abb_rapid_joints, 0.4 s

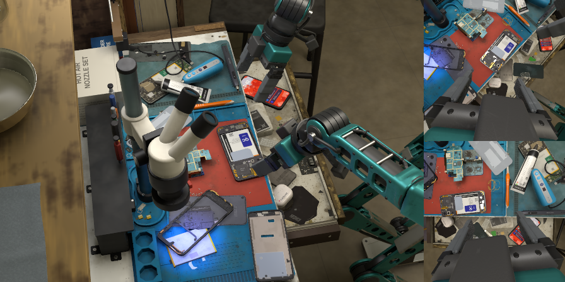R joints 112 47 -106 110 -95 71 -125, 501 -171 103, 40 7 -91, 18 -98 0, 94. L joints 110 38 -105 104 100 -52 10, 497 50 109, 30 -44 -85, -83 -56 0, 94. Torso joints 27. Camera 752 868 1192, -9 -63 -77, -98 18 -2
T_ROB_R: MoveAbsJ [112.4,46.7,-106.0,110.5,-95.2,70.6,-124.9], vmax, fine, tool0;
T_ROB_R: g_MoveTo 93.7;
T_ROB_L: MoveAbsJ [110.1,37.6,-105.4,104.3,99.7,-51.7,9.7], vmax, fine, tool0;
T_ROB_L: g_MoveTo 93.9;
Set_torso [26.7];

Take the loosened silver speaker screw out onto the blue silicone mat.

Stop;
